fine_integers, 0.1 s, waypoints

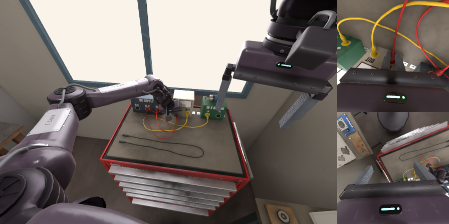R 375 -32 407, 0 0 -100, 0 100 0, 110. L 652 227 49, 44 -20 -87, -28 90 -34, 11. Base. Camera 131 37 588, 66 31 -69, 42 -91 0
37453,-3178,40694,6,-31401,30,11000,65216,22689,4902,-4914,26498,-3975,1106,0,0,0

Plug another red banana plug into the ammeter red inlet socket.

37513,-3223,40681,5,-31407,11,11000,66197,22979,5014,-4781,26483,-3936,0,-7,-1,-1
